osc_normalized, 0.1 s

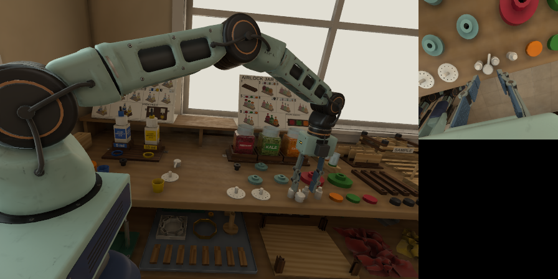R 329 -600 929, -1 0 -100, -1 -100 0, 50. Base. Camera -260 -239 1289, 94 -4 -35, -2 -100 8

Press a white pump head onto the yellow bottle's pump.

[0.006, -0.001, -0.044, 0.000, 0.000, 0.000, 0.28, 0.000, 0.000, 0.000]
